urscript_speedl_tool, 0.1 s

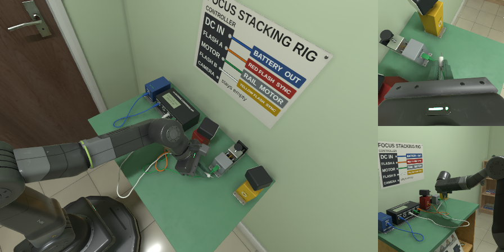R 117 610 225, 61 76 -22, -34 -1 -94, 11. Base. Camera 701, 9 82 56, 99 -10 0

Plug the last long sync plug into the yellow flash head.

speedl(in_tool([0.047, 0.059, 0.043, 0.46, -0.02, -0.55]), a=5)
rq_move(255)
set_base([0.000, 0.000, 0.00])
